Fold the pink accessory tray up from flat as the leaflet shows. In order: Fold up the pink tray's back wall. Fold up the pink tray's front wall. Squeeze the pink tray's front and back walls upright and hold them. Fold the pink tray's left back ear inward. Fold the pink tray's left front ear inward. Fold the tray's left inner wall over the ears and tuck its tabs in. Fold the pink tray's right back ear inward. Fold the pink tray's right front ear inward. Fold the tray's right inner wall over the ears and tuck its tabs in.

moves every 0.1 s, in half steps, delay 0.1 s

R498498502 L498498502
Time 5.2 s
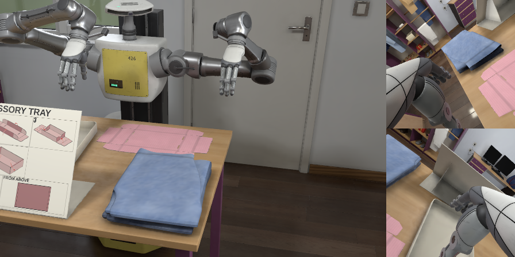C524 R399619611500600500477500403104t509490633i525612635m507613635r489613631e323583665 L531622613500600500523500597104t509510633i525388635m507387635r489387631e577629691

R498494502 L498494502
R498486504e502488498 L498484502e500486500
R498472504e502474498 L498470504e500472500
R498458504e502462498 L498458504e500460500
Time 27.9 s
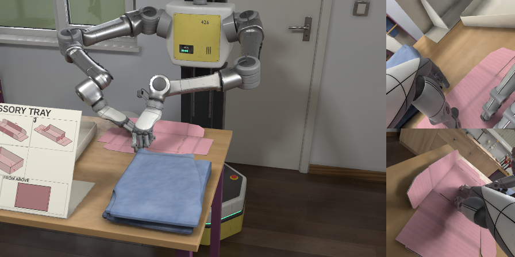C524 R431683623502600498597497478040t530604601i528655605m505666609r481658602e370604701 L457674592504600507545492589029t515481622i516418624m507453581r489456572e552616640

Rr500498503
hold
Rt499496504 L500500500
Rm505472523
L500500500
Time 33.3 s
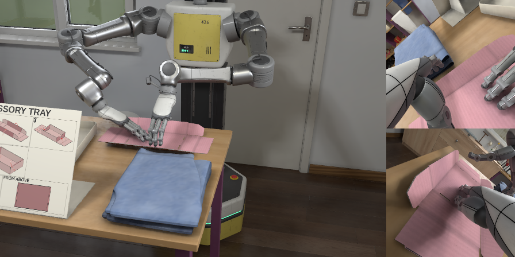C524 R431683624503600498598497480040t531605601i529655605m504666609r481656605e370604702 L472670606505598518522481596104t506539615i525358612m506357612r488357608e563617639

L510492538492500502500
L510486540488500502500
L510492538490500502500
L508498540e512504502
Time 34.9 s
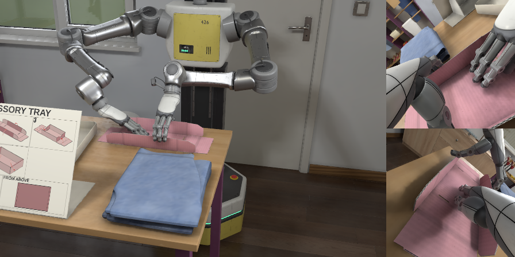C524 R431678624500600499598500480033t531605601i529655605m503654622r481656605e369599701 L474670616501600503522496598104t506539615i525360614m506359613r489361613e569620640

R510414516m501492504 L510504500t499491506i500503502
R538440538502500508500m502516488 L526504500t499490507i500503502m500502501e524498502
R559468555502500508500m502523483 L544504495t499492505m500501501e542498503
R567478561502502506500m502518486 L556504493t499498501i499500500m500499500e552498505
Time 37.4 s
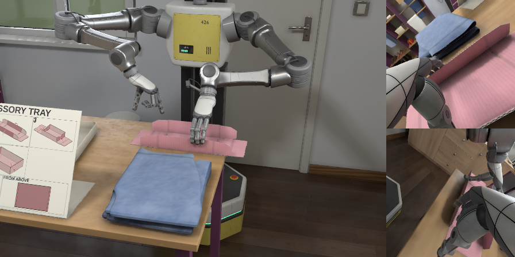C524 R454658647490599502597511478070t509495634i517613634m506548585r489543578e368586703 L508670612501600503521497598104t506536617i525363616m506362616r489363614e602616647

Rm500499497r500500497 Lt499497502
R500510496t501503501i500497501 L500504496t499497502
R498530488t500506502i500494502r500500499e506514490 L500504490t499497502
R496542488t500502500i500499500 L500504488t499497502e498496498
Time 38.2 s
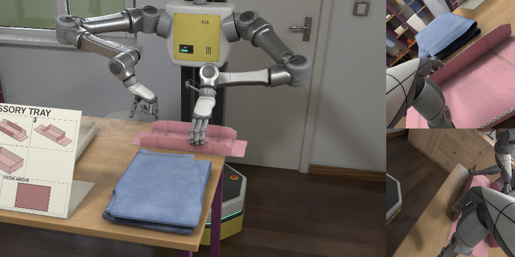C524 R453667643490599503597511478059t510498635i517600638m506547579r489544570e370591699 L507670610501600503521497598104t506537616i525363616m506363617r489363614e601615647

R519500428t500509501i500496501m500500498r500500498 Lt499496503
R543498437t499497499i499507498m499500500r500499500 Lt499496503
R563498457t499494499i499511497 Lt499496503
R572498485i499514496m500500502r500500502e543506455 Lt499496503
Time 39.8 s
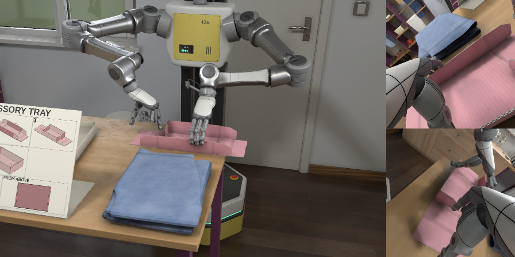C524 R453663623490599502597510478067t509494634i517607636m507547580r489544572e378591689 L507670610501600503522497598104t506537616i525362616m506363617r489363614e601615647

R469476458e510486488 Lt499496503
R471482444 Lt499496503
R473488418 Lt499496503
R481510414 Lt499496503
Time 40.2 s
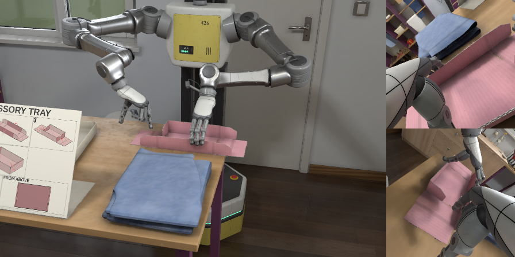C524 R446659612490599503597510478068t509494634i516609635m507547580r489544572e382591685 L507670611501600503522497598104t506537616i525362616m506363617r489363614e601616646

R489542434 Lt499496503
R498552478 Lt499496503
R506532528e492514508 Lt499496503
R525510558e474494522 Lt499495503
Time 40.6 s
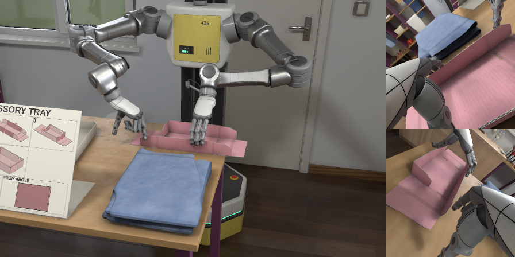C524 R444667602490599503597510478068t509494634i516609635m507547580r489544572e387596681 L507670610501600503522497598104t506538616i525362616m506363617r489363614e601615646

R547500565e480490516 Lt499495503
R567502547e502498498 Lt499496502
R576500515e528502476 Lt499496502
R574500485 Lt499496502
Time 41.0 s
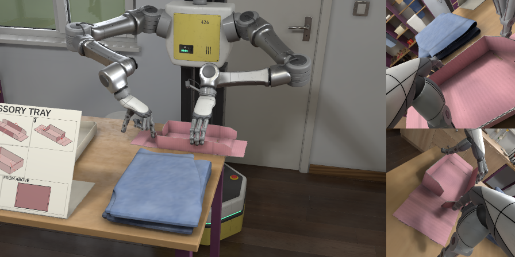C524 R454667612489599502597511478068t509494634i516608635m507547580r489544572e386594682 L507670611501600503522497598104t506537617i525362616m506363617r489363614e601615647

R560500463 Lt499496503
R539496458 Lt499496503
R522498468 Lt499496503
R508498482 Lt499496503
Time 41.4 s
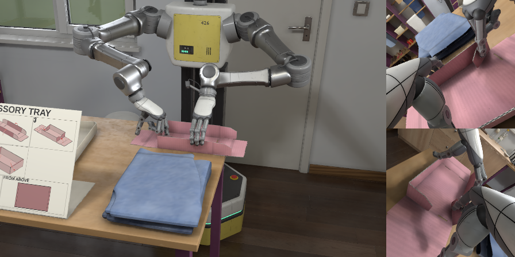C524 R465667605489599503597511479067t509494634i516608635m507547580r489544572e395596675 L507670610501600503522497598104t506537616i525362616m506363617r489363614e601615646

R502498492 Lt499496503
R490498516 L500504500500500500500t499496503
R473498550 L500506500504500500500t499496503
R449496565e437488547 L500506500t499496503
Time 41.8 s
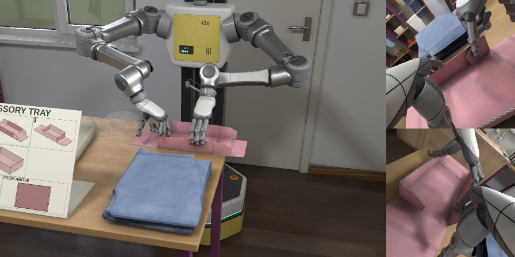C524 R465667606489599503597511479068t509494634i517608635m507547580r489544572e392596677 L507670610501600504522496598104t506537617i525362616m506363617r489363614e601615646

R429488551500500498500e441486547 L500504500500500500500t499496503
R418486535500500496500e443490551 L502502502494500500500t499496502
R416492529500500496500e451496547 L502498506488500502500t499496502
R416494527500500496500 L504494508482500504500t499496502
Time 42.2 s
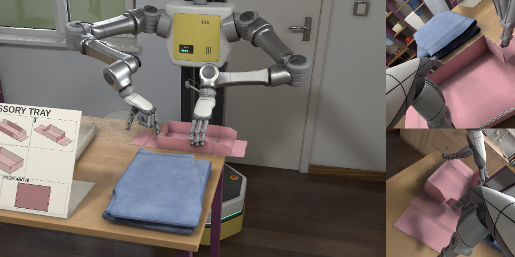C524 R450666616491600502597509478068t509494634i516608635m507547580r489544572e379593688 L508670610501600504521496598104t506537617i525362616m506363617r489363614e602615647

R416496527500500496500 L504492510478500504500t499496503
R420506527500500496500 L504492510478500504500t499496503
R426522527500500494500 L502492510478500504500t499495503
R446534521500500494500 L502494508484500504500t499495503
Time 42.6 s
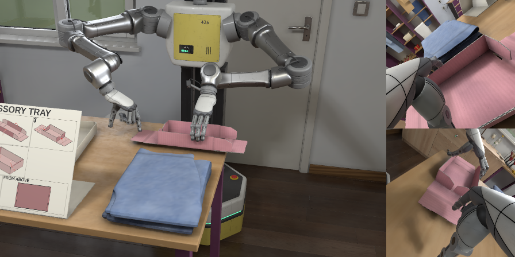C524 R433666621495600501597505478068t509494634i516608635m507547580r489544572e370594699 L508668612498600490521510597104t506537617i525362616m506363617r489363614e604618649

R476538510 Lt499496503
R496530502500500498500e506516494 Lt499496502i500502501
R504516500 Lt499496502
R502502502 Lt499496502
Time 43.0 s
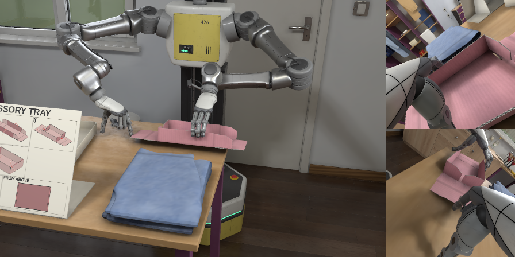C524 R428673623498600501598502478068t509494634i516608635m507547580r489544572e369597701 L508667612497599486521514597104t506536617i524363616m506363617r489363614e604619649

Lt499496503
L502502500496500500500t499496503
R502498500 Lt499496503i501501501m500501501
Lt499496503
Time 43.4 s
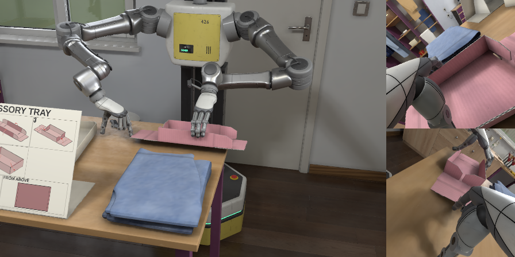C524 R428673623498600500598502478068t509494634i516608635m507547580r489544572e369597701 L508667612497599486521515597104t506536617i524363616m506363617r489363614e604619649

Lt499496503
R504498502 Lt499496502
R512498500 Lt499496502
R522498498 Lt499496503
R522498498500500496500 Lt499495503i500501501
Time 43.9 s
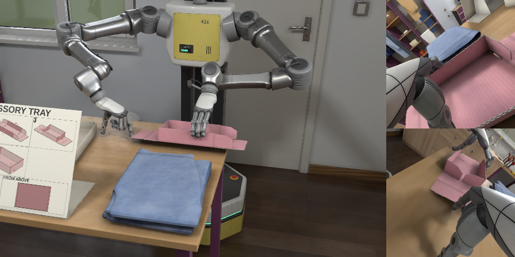C524 R429674623498600500598502478068t509494634i516608635m507547580r489544572e370597700 L508667612497599486521515597104t506536617i525363617m506364618r489363614e604619649

R516496498498500490500 Lt499496503
R514490500496500486500 Lt499496503
R514486502496500482500i500507498 L500504500t499495503
R520482504496500476500i500509498 L500508496506500500500t499495503
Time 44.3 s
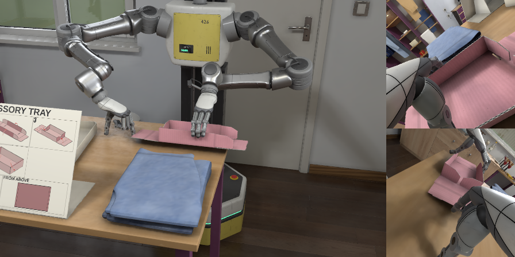C524 R433672622505600499597495478064t509494634i516602637m507547580r489544572e369600702 L508667612497599486521515597104t506536617i525363617m506364618r489363614e604619649

R526482502494500474500i501512497 L498510492514500498500t499495503
R534486502494498474500i501512497 L498512490516500496500t499495503
R538488504496498474500i501507498 L498512490516500496500t499495503
R540490504496500476500e504528502 L498514490516500498500t499494503
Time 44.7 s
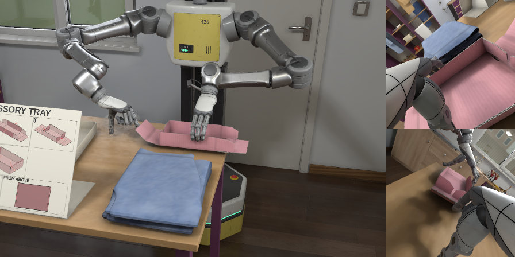C524 R439669622523597495595477479069t509494634i516610635m507547580r489544572e369605704 L508669611500600496522504598104t506536617i525363617m506364618r489363614e603617648

R538490504496500476500t500501500i500501500e504528502 L498512492514498498500t499494504e488488490
R540490504496500476500t501505500i500493501 L500508496508498498500t499494504
R540490504496500476500t501508500i500490501 Lt499495503i500502501m500501500
R546486499496500478500t502509500i500489500 Lt499495503
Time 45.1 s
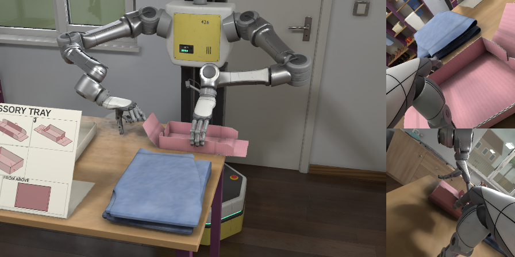C524 R448667622539592492590460480063t510497634i516606635m507547580r489544572e369611705 L508670610502600506522494597104t506535617i525363617m506364618r489363614e601614646

R548482493496500480500t502510500i500491500 Lt499495503
R552480491496500484500t502510500i500491500 Lt499495504
R552480491498500488500t502511500i500491500e518512480 Lt499494504
R536486494498500494500t502511500i500491500 Lt499494504
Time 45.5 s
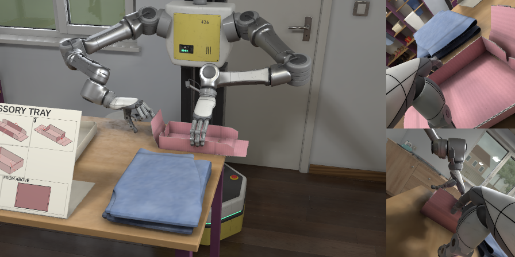C524 R458663620550586489584448481043t512510634i516592636m507547580r489544572e372616703 L508670610502600506521494597104t506536617i525363617m506365618r489363614e601614646

Rt502510500i500491500 Lt499494503
Rt502509500i500490500 Lt499494504
Rt501507500i500490500 Lt499494504
Rt501507500i500495500 Lt499495504
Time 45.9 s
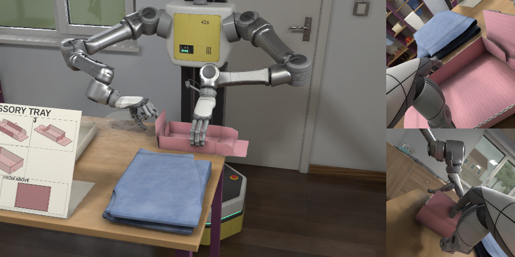C524 R461662620552585488583447482024t514522634i517579636m507547580r489544572e373616702 L508670610502600506522494597104t506535617i525363617m506365618r489363614e601614646

Rt500502500i499495500 Lt499495504
Rt500502500 Lt499495504
Rt500499500i500499500 Lt499494503
Rt500507499i501493499m500500499r500500499 Lt499495503
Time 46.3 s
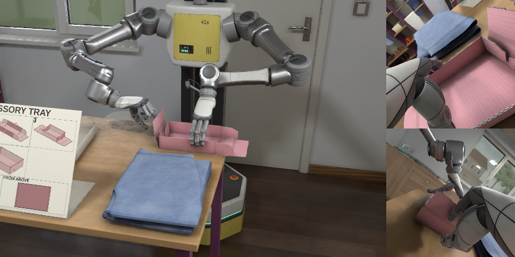C524 R461662620552585488583447482017t515526634i516573636m507547580r489544572e373616702 L508670610502600506521494597104t506535618i525364617m506365618r489363614e601614646

Rt500501500i500499500m500500499r500499500 Lt499494503
Rt500501500i500498500m500500501 Lt499494504
Rt500499500i499503500m500500501 Lt499494504
R508494498 Lt499494504
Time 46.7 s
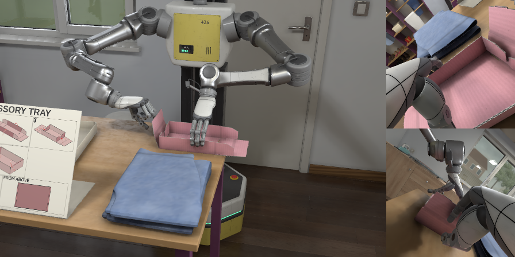C524 R461662620552585488583447482014t515529634i517570635m507547580r489543572e373616702 L508670610502600506521494597104t506535618i525364617m506365618r489363614e601614646

R524486492500498498500r500501500 Lt499495503
R538484488500496496500 Lt499495503
R542490489 Lt499495503
R538494494500500502500 Lt499494504
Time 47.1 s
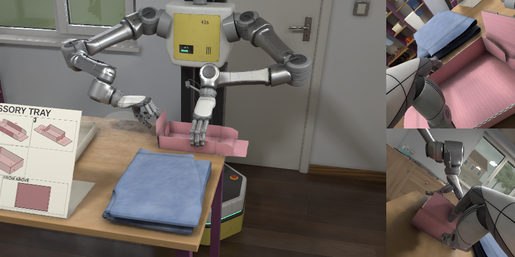C524 R466660618553584490582446483014t515529634i516571635m507547581r489544572e376617698 L508670610502600506521494597104t506536617i525364617m506365618r489363614e601614646

R536498496500500506500 Lt499494504i500501501
R532502496502500512500e516474472 Lt499494504
R532506496502500518500i499505502e518460466 Lt499494504
R528510498504500526500i499506502e521444458 Lt499494504
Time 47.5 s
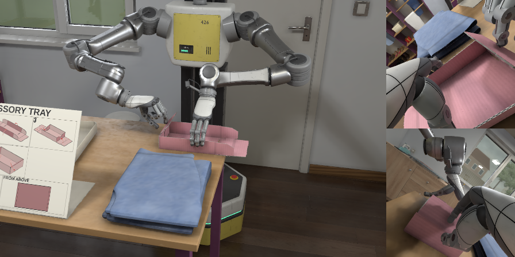C524 R473660616548587491585451482012t515529634i517568634m507547580r489544572e379612692 L508670610502600506521494597104t506535618i525363617m506365618r489363614e601614646

R522514498506500532500i499506502 Lt499495503
R516514498506500536500 Lt499495503
R512514500506500540500 Lt499495503
R508512500506502540500i500501500 Lt499494504
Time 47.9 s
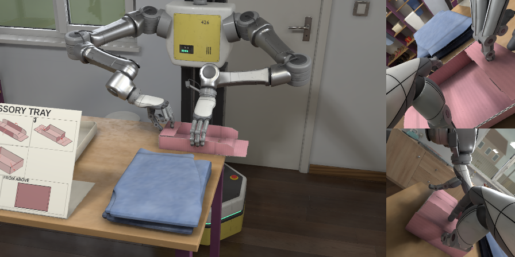C524 R476664616527596495594472481016t515529634i516574637m507547580r489544572e385598683 L508670610502600506521494597104t506536617i525363617m506365618r489363614e601614646

R508512500506502540500i500500499 Lt499494504
R506516502506500540500t501502500i501492499 Lt499494504
R504518502506500538500t500503500i500497499e554456461 Lt499494504
R502518502506500534500i500499500e556462463 Lt499494504
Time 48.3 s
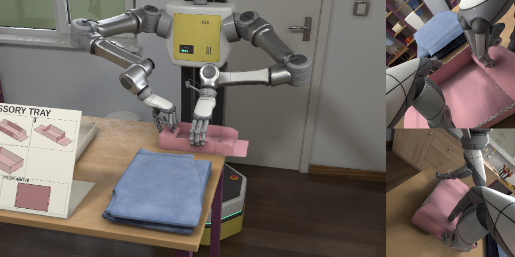C524 R476667616499600500598501480013t515530634i516571636m507547580r489544572e394586675 L508670610502600506521494597104t506535618i525363617m506365618r489363614e601614646

R500516502504500532500t500503501e550474469 Lt499495503
R498514502504500526500e542488475 Lt499495503
R496510500502500518500t501503501e530490484 Lt499495503
R496508502502500510500t501505500 Lt499494504
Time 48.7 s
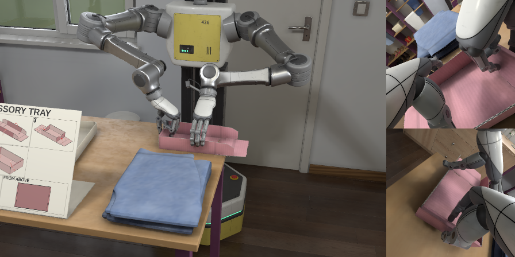C524 R476670616479598505596521480010t516533635i516572636m507547581r489544572e402582670 L508670610502600506521494598104t506536617i525363617m506365618r489363614e601614646

R498504502t501506500 Lt499494504
R498504504t501506500 Lt499494504
Rt501505500 Lt499495504
R496500502500500498500t500507497i501490497m500500499r500500499 Lt499495504
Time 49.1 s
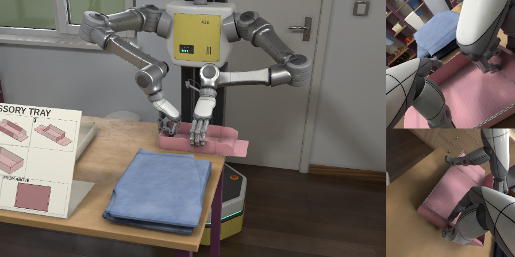C524 R475671616476597505595524480005t516538635i516573636m507547581r489544572e403581670 L508670610502600506521494598104t506535618i525363617m506365618r489363614e601614646

R496500502498500496500t502521491i504475492m500500497r500500497 Lt499495503
R496500502498500494500t504533483i507463484m500500496r500500497 Lt499495503
R496498504498500492500t504536481i507463482r500500497 Lt500495503
R498496504498500490500t504535482i506467484m500500497r500500497 Lt500494503i499501501
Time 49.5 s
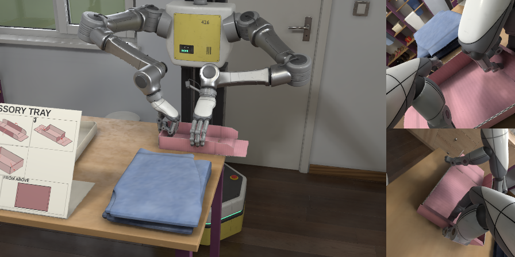C524 R474672616479598504596521480000t517543633i518561633m507547577r489544569e400583671 L508670610502600506521494598104t506535618i525363617m506365618r489363614e601614646

R500496502498500490500t504535482i505476488m500500497r500500497 Lt500494503
R500496502t504535482m500500497r500500497 Lt500494504
Rt504534481m500500497r500501497 Lt500494504
Rt504533482i505474487m500500497r500501497 Lt500495504
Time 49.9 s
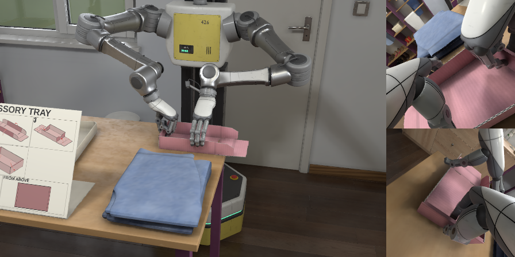C524 R474671616484599503597516480000t518544633i518561633m507548574r489544565e398584673 L508670610502600506522494597104t506535618i525363617m506365618r489363614e601614646

Rt503533481m500500497r500501497 Lt499495504
Rt503533482i505474486m500500497 Lt499495504
R502500502498500492500t504533482m500500497r500501498 Lt499494504
R500502502496500478500t504532482m500501497 Lt499494503
